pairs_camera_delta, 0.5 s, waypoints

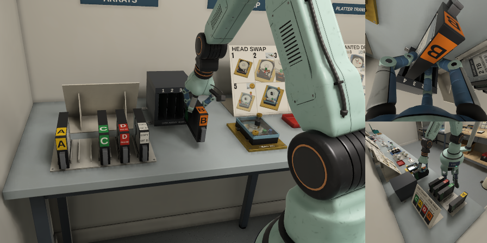R 37 -50 1066, -17 66 73, -96 6 -27, 18, tips 0 -28 146, 6 9 141, -6 9 141. Camera 560, 7 -89 -45

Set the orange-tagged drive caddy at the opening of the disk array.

position x=+4 y=+1 z=+10 rotation rx=+0.1 ry=+0.2 rz=-0.2 thumb thumb_x=+0 thumb_y=+42 thumb_z=-28 index index_x=-7 index_y=-28 index_z=-14 middle middle_x=+6 middle_y=-27 middle_z=-13
